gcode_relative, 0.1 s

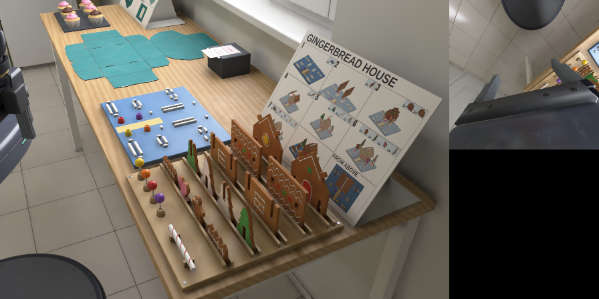R 322 -179 233, 0 0 -100, 0 100 0, 110. Base. Camera 695 -707 620, -6 82 -57, 100 8 1

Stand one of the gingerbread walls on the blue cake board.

G91 G1 X0.0 Y0.2 Z0.0
